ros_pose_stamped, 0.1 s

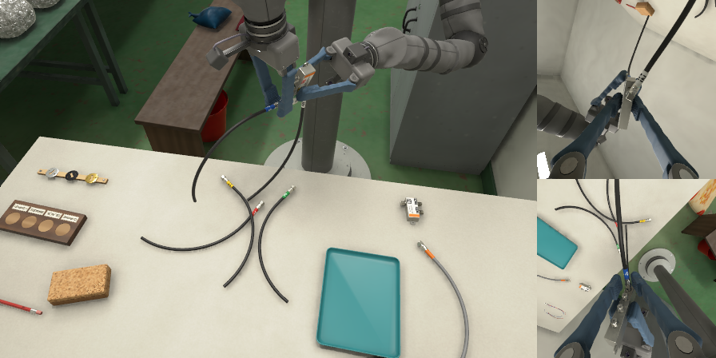R 663 -76 262, -10 8 -99, -65 -76 0, 18. L 638 -40 287, 74 -66 12, 65 67 -36, 16. Camera 1228 13 753, -61 -13 -78, -16 99 -4
right_pose: {position: {x: 0.6628, y: -0.0757, z: 0.2617}, orientation: {x: -0.935, y: 0.348, z: 0.060, w: 0.021}}
right_gripper: {position: 0.0181}
left_pose: {position: {x: 0.6382, y: -0.0396, z: 0.2865}, orientation: {x: 0.118, y: 0.653, z: -0.388, w: 0.639}}
left_gripper: {position: 0.0164}

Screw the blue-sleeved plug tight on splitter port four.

right_pose: {position: {x: 0.6626, y: -0.0757, z: 0.2620}, orientation: {x: -0.935, y: 0.348, z: 0.062, w: 0.022}}
left_pose: {position: {x: 0.6475, y: -0.0303, z: 0.2784}, orientation: {x: -0.033, y: 0.659, z: -0.523, w: 0.540}}
left_gripper: {position: 0.0002}
